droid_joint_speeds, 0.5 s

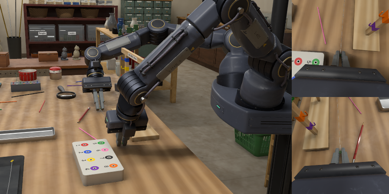R joints 9 81 36 42 -18 72 -96, 623 -13 18, -18 61 -77, 96 28 0, 7. L joints 32 47 7 84 9 46 -108, 527 314 17, 15 -48 -87, -96 -29 -1, 7. Torso joints 527. Base. Camera 494 1272 434, -4 -96 -28, -100 3 3

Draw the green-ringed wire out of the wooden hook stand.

[0.00, 0.01, 0.00, -0.01, 0.00, 0.00, 0.00, 0.80, 0.00, 0.01, 0.00, 0.00, 0.00, 0.00, 0.00, 0.80, 0.000, 0.000, 0.000, 0.000]
